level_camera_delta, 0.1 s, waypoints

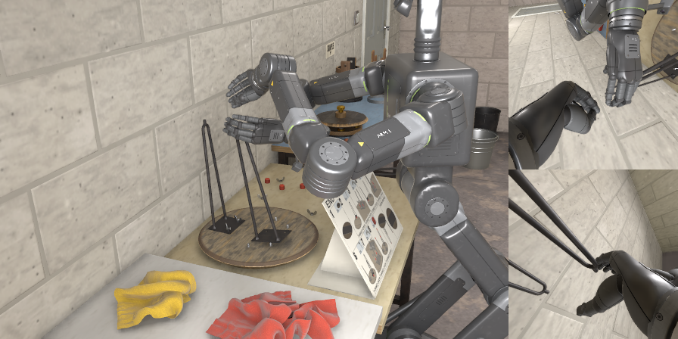R -60 424 1417, -77 -24 59, -60 -5 -80, 90, tips 16 -7 124, 21 99 125, 4 98 125, -12 99 122, -27 98 106. L -70 344 1347, -81 52 28, -35 -3 -94, 0, tips 13 -49 117, 21 -51 122, 4 -54 124, -12 -56 122, -27 -58 108. Base. Camera 818, -2 37 93, 100 4 0

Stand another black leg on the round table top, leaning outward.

R502502548500501499499t500502500i500499500m500500500r500499500l499502499 L534508483497517499500t501509508i500499502m500503501r500505500l500504501 B500500500
